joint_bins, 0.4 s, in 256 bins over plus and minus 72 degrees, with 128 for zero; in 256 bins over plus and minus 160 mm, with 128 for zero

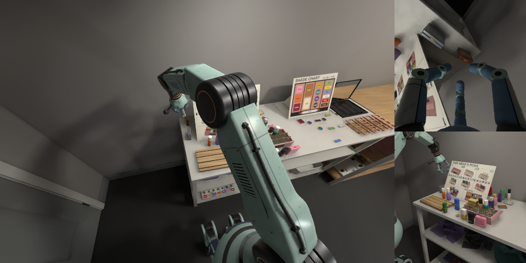R joints -17 39 66 -20 56 18, 643 131 172, 26 -18 -95, 96 15 23, 38, tips 0 -28 147, 23 14 147, -23 13 147. Torso joints 249. Base. Camera 49 192 693, 62 -16 -77, -25 -97 0

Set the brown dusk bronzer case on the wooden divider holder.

133 144 115 129 123 124 69 128 128 128 128 128 128 128 128 128 128 128 128 128
